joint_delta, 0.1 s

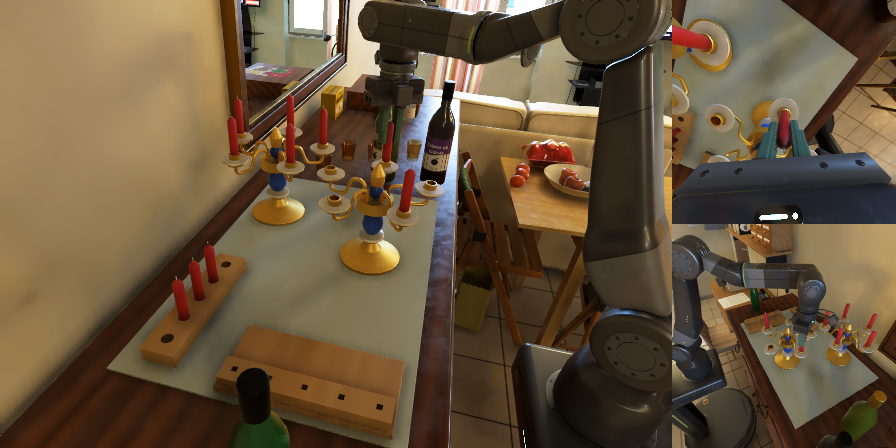R joints 31 32 58 2 91 24, 494 -328 240, 0 4 -100, -82 -58 -2, 17. Torso joints 513. Base. Camera 408 521 563, 18 -82 -54, -97 -25 4

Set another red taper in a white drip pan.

R499500507500493500496
